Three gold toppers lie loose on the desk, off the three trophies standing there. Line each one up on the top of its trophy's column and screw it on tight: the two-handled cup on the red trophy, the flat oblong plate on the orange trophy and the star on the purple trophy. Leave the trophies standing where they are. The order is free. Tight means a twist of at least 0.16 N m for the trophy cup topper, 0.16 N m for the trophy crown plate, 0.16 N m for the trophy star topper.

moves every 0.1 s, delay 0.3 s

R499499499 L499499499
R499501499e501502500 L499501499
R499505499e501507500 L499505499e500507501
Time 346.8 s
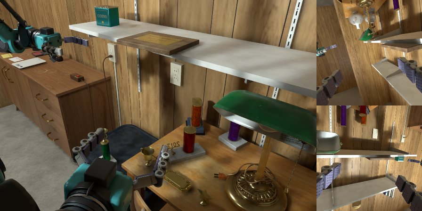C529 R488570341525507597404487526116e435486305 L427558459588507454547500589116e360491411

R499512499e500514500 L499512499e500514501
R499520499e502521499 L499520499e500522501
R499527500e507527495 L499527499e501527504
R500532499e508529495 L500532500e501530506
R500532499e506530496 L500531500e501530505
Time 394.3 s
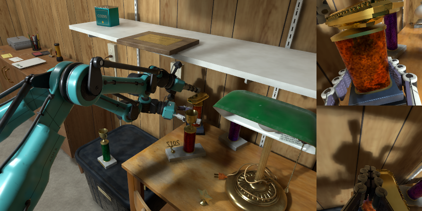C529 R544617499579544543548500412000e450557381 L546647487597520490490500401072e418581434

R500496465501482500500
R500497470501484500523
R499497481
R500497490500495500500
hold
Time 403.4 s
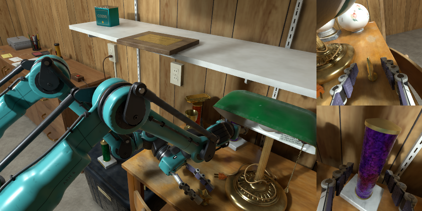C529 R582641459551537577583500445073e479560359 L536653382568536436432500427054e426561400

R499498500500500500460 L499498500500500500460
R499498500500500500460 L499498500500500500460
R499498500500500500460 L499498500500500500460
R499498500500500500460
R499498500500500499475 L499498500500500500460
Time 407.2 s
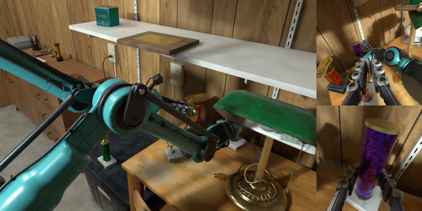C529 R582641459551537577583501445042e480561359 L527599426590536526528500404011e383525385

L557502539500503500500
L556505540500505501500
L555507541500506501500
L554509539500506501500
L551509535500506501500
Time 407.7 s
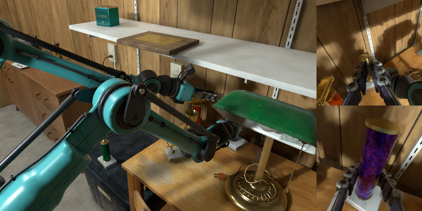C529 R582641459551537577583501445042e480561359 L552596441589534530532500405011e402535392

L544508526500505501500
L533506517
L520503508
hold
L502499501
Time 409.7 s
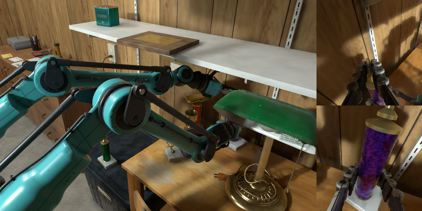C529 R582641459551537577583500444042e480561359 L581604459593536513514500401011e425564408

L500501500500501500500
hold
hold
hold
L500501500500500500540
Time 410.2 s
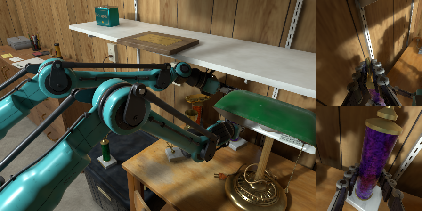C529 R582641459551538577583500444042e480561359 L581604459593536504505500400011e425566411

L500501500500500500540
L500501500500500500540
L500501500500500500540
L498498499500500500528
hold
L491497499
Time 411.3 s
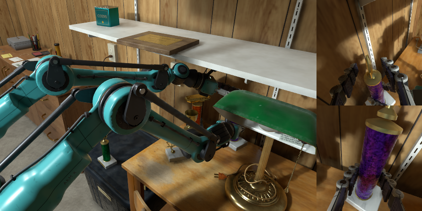C529 R582641459551537577583500445042e480561359 L578604459594535504504500400055e424564410

L499498529
L501498527
L502499522
L503499514
L498498505
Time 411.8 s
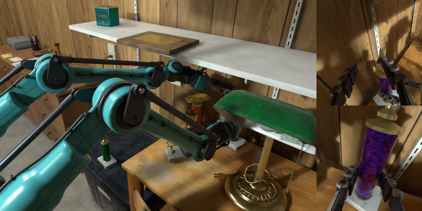C529 R582641459551538577583500444042e480561359 L575604468594534503504500400055e422564414

L490498496
L487497484
L490498469
L496498458
L500498454
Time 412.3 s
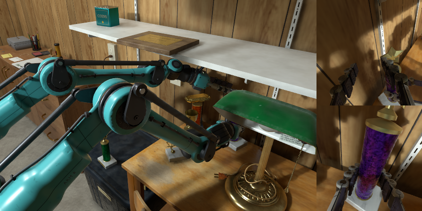C529 R582641459551537577583500445042e480561359 L574604472594534504504500400055e423567417

L503498463
L507498479
L512498493
L518498501
L522498502
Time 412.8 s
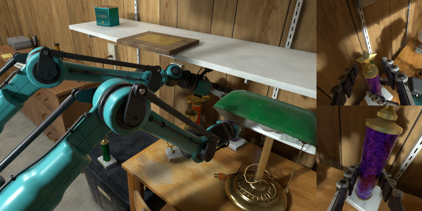C529 R582641459551537577583500445042e480561359 L573604456594534504504500400055e420557409

L524498501
R498498500 L515498500
L498498501
L481498504
L472498508
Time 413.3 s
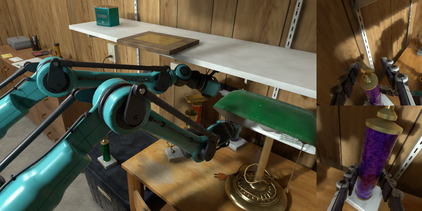C529 R582641459551537577583501444042e480561359 L582604456594534504504500400055e425565409

L475498514
L484498521
L492498527
L497498530
L499498530
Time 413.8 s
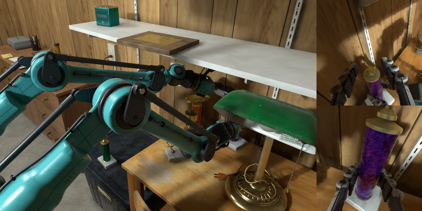C529 R582641459552537577583500444042e480561359 L575604459594534504504500400055e422560410

L502498528
L503498521
L503498514
L498498506
L490498497
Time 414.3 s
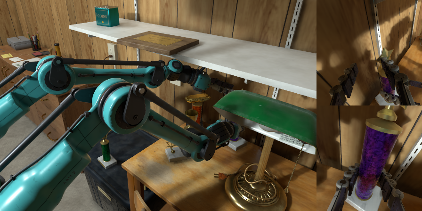C529 R582640459552538577583500444042e479561359 L575604470594534503504500400055e422565415

L486498484
L490498468
L496498457
L500498454
L503498464
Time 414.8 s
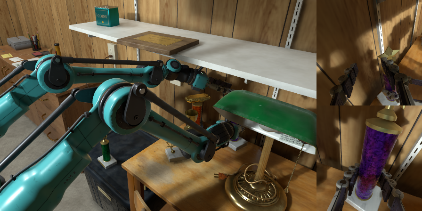C529 R582641459552537577583500444042e480561359 L573604470594534504504500400055e422565416

L506498480
L512498493
L518498500
L523498501
L524498501
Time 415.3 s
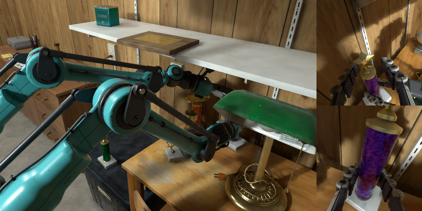C529 R582641459552537577583500444042e480561359 L574604456594534504505500400055e420557408

L515498501
L497498502
L481498504
L472497508
L475498513
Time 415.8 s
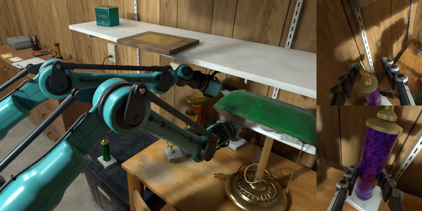C529 R582641459551537577583500444042e480561359 L583604456594534504504500400055e426566409

L484498521
L493499527
L497498530
L499498530
L502498528
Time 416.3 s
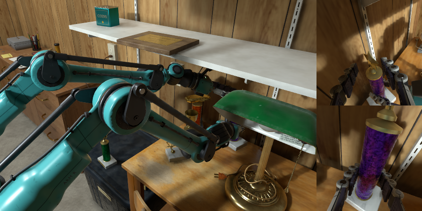C529 R582641459552537577583500444042e480561359 L575604461594534504505500400055e421560410

L503499521
L503498514
R499498499 L497498505
L490498496
L487498483
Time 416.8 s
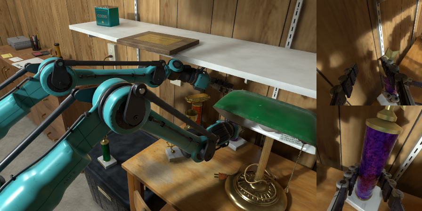C529 R582641459552537577583500444042e480561359 L575604472594534504504500400055e423567416

L490498468
L496498458
L500498455
L503498463
L506498479
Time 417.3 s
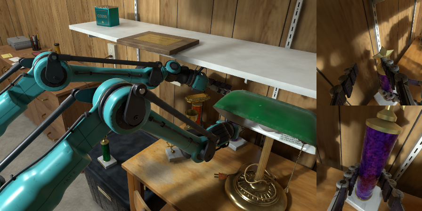C529 R582641459551537577583500444042e480561359 L572604467594533504504500400055e421562414

L512498493
L518498501
L521498501
L519498500
L513498499
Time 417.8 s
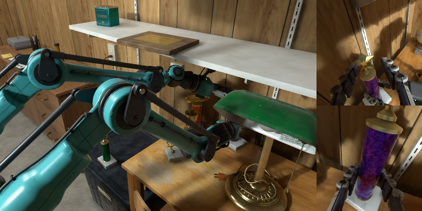C529 R582641459551537577583500445042e480561359 L576604456594534504505500400055e421558408

L506498500
hold
R498498500
L499498500
hold
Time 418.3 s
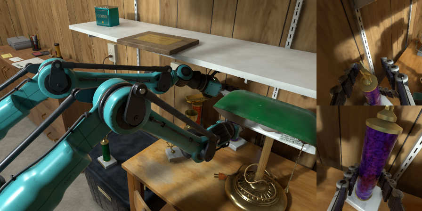C529 R582641459551537577583501445042e480561359 L582604456594534504504500400055e425566409

L499498500500499500500
L499499501500494500500
L499499502500488500500
L498499502500482500500
L498498501500479500500
L498496501500478500500
L498496501500478500500
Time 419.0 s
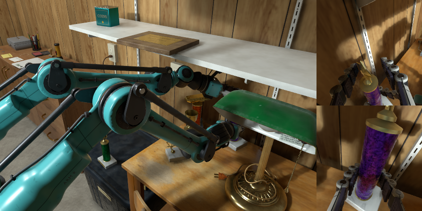C529 R582641459552537577583500444042e480561359 L582605456594534510510500401055e426565408

L497496502501477499500
L497497502501477499500
L497496503501477499500
L497496503500478499500
L497496502501483499500
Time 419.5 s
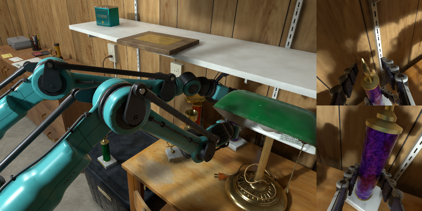C529 R582641459552537577583500444042e480561359 L582605457586535537540500408055e427563401

L497496501501490499460
L498497500501496499460
L498497501500498500460
L499498500500499500460
L499498500500500500463
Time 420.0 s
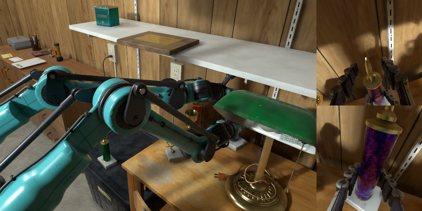C529 R582641459552537577583500444042e480561359 L582605458574534558562500422055e431567395

hold
hold
L499498499500504500500
L498499500500510500500
L498499500500516500500
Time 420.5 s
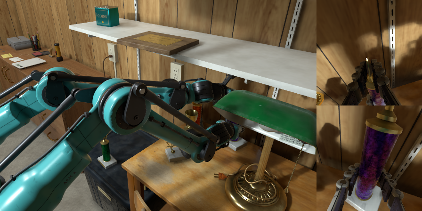C529 R582641459552537577583500444042e480561359 L581604458573534560563500423011e431568395

L498499500500519500500
L498499501500519500500
L498499501500519500500
L499499501500519501500
L499499501500519501500
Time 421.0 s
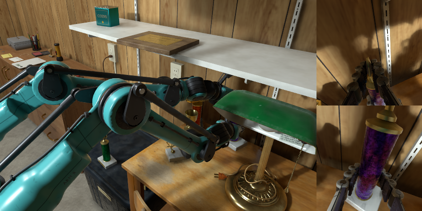C529 R582641459552537577583500444042e480561359 L581604458581534548551500414011e428564398

L499499501500520501500
L499499501501520500500
L499499501501516500500
L499498501501510500500
hold
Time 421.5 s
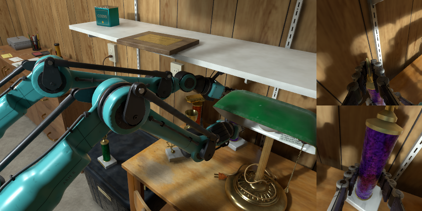C529 R582641459552538577583500444042e479560359 L581604459591534524526499403011e425562405

hold
hold
hold
R499498499500498500531 L499498499500503500540
L499498499500503500540
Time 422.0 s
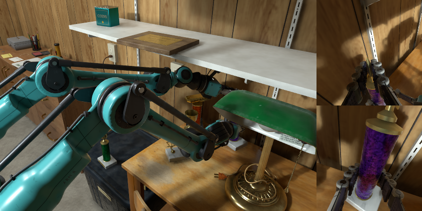C529 R582641459553538576582500443042e479560359 L581604459593534513514500401011e425564408

L499498500500503500540
L498498500500502500540
L498498500500501500525
hold
R497497498 L497498499
R493494492 L489498499
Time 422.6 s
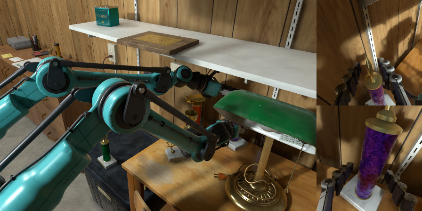C529 R582641459552538577583500444073e479560359 L581605459593534511512500401053e425564408

R487489483 L479498498
R478484470 L465497498500502499500
R471484460 L454497500500507498500
R468494455500499500500 L449498507500519496500
R469505455 L450498513500526494500
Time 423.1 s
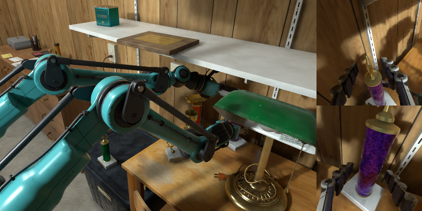C529 R581640456552538577583500444073e478558358 L578605459593534511512500401054e423561408

R473511461 L460497505500514494500
R478510469500500500500 L468497492500494497500
R485505479 L474497480500483502500
L477497480500481506500
L484497489500487506500
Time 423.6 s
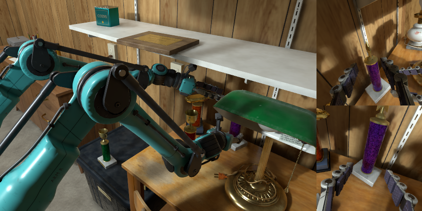C529 R569639439551537577583500445073e474548350 L559605462595529492491500400054e413553413

L491498496
hold
hold
hold
hold
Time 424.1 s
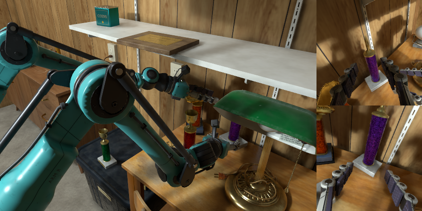C529 R565640434551537577583500445073e473547348 L551605456594533511511500401054e406542404

hold
hold
hold
hold
hold
